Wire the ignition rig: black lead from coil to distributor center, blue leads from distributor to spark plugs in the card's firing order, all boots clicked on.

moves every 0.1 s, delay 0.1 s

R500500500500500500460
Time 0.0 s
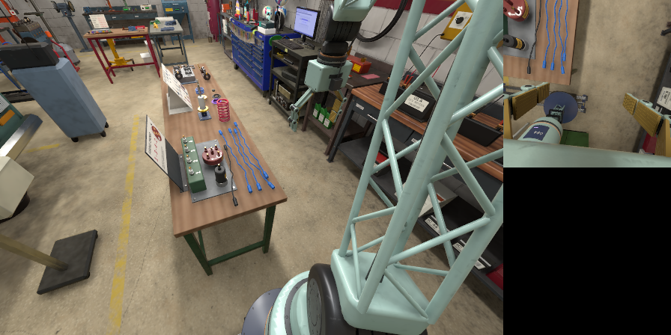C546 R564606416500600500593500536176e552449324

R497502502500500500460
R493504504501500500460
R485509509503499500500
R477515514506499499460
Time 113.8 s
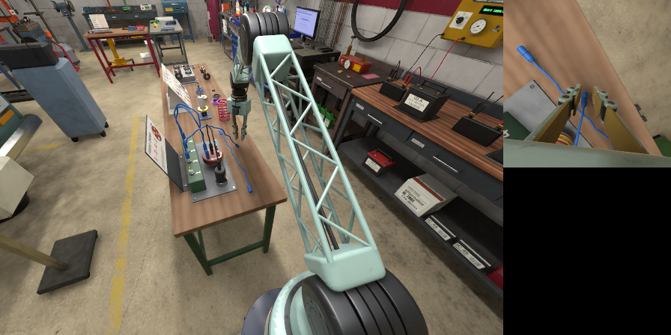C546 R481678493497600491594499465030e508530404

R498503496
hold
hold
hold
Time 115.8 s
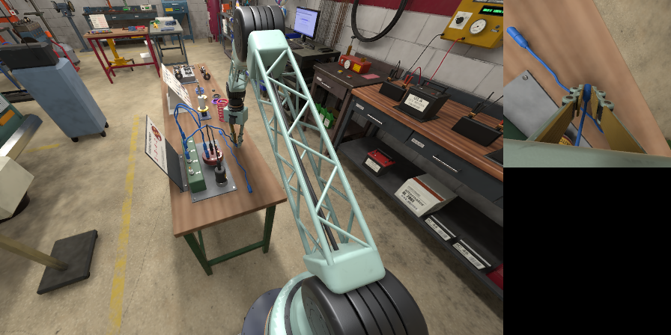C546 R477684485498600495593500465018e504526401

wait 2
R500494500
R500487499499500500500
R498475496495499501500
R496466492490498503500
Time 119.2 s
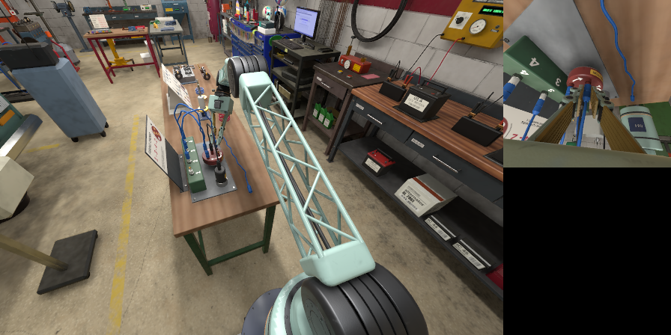C546 R449662462483575436597501476018e496556411

R499514500
R499519499
R499519499
R499521499
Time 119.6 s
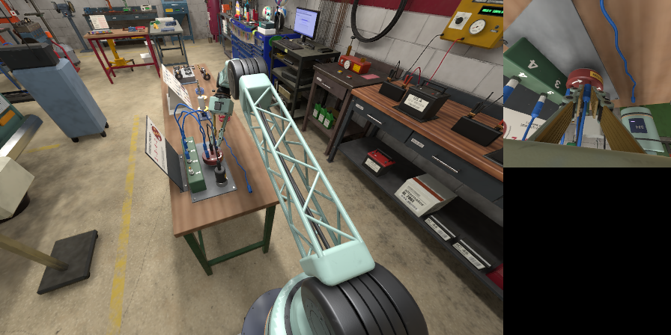C545 R449663463483575436597500475018e496558412

R499516499
R499510499501500499507
R499506499
R499502500
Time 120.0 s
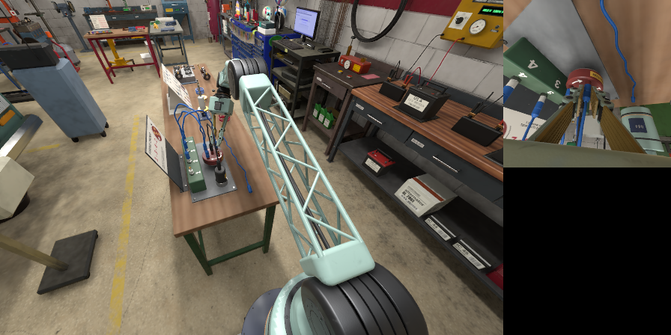C545 R449663463483575436597500475018e496558412

R500500500
R500498500
hold
hold
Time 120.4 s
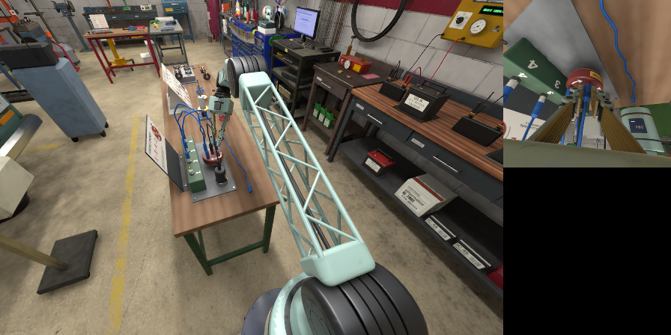C546 R449663462484576437597500475019e497556411

R500498500500500500510
R500498500500500500508
hold
hold
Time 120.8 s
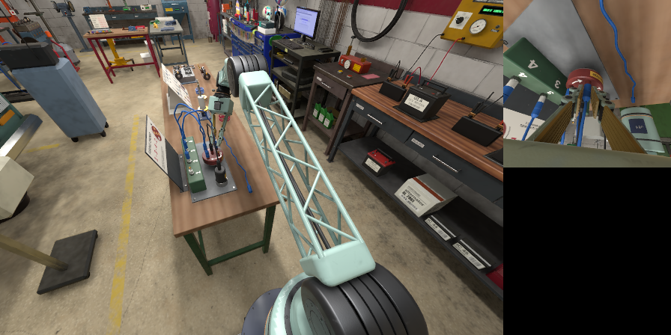C546 R449663462484576437597500475027e496555411

hold
hold
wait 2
R500499502
R501498505
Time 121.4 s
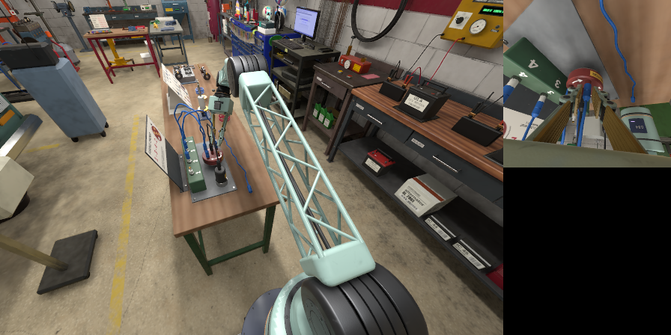C546 R449663462484576437597500475027e496555411

R503494512
R505489521501499500500
R497487523503497500500
R481487515505495500500
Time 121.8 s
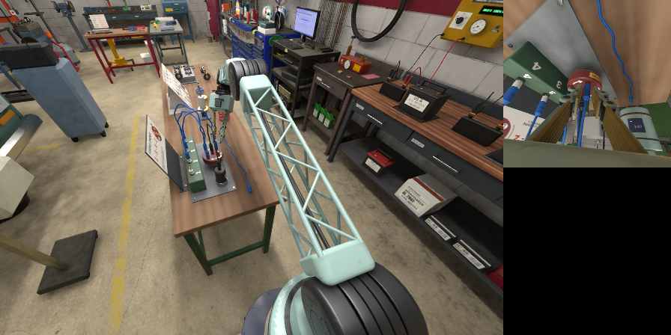C546 R451660467484576437597500476027e497560412

R468493501505495499500
R464498489505495498500
R470504481505495498500
R480507477505496499500
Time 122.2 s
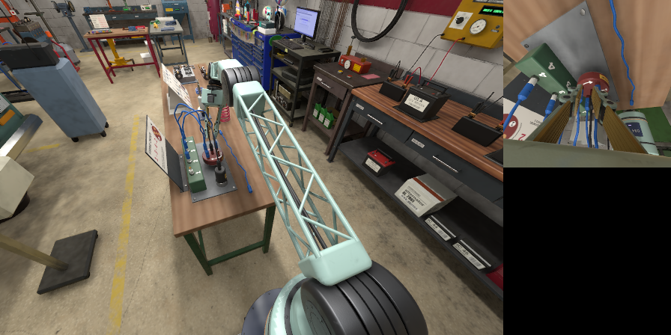C546 R441657469489580442598500482027e489563410

R491509477504497500500
R497509479
R497507483
R498505489501500500500
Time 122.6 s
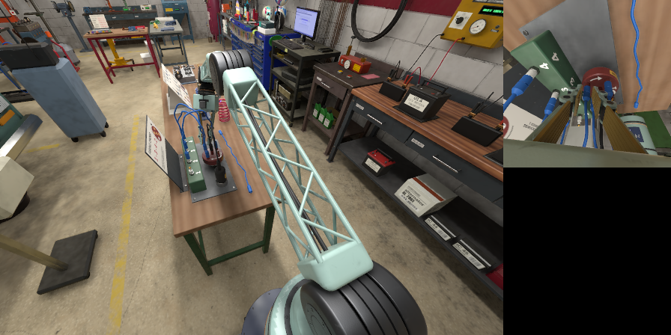C546 R435660461493583445599500487027e484549404

R499502495
hold
hold
hold
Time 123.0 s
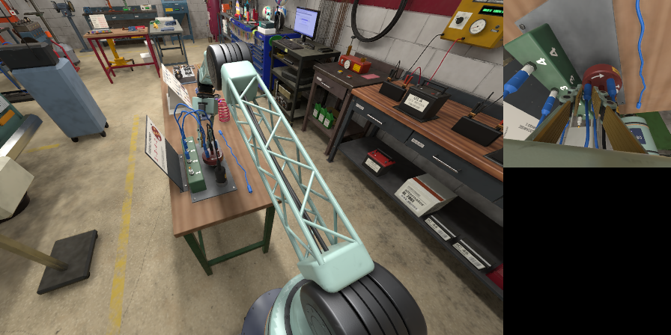C546 R434662457493584446599500487027e483546403

hold
hold
R501500499
R501500499500500500473
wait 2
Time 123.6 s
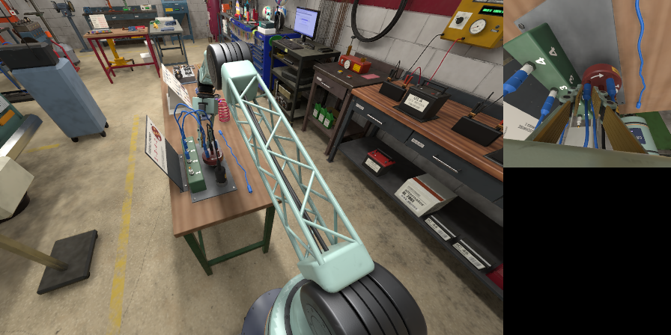C546 R435662456493584446599500487027e484545402

hold
hold
hold
hold
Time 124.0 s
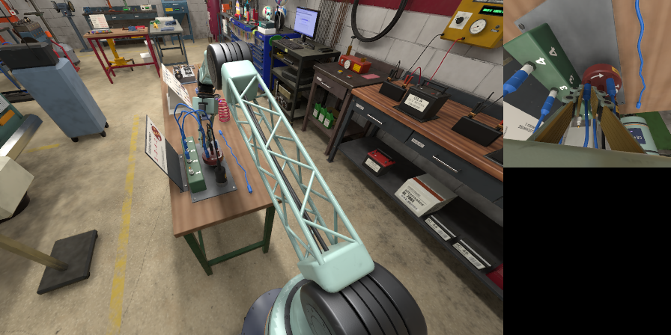C546 R435662456493584446599500487018e484545402

hold
R500499501
R500496501
R500492501
R500487500
